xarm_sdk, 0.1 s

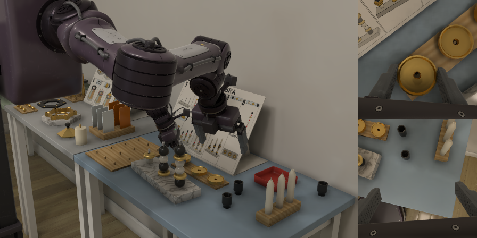R 393 -346 269, 41 13 -90, 29 -96 0, 110. L 581 33 43, 33 -31 -89, -69 -73 0, 57. Base. Camera -353 -1063 709, 60 72 -34, 77 -64 0
right.set_servo_cartesian([392.8, -345.7, 269.4, -179.8, -25.5, 17.0])
right.set_gripper_position(850)
left.set_servo_cartesian([581.4, 33.4, 42.6, -179.9, -26.8, -43.6])
left.set_gripper_position(441)
base.move(0.0, 0.0, 0.0)

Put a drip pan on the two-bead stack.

right.set_servo_cartesian([392.5, -345.5, 269.7, -179.9, -25.6, 17.0])
left.set_servo_cartesian([560.4, 41.7, 77.7, -179.8, -26.8, -43.6])
left.set_gripper_position(381)
base.move(0.1, 0.0, 0.0)
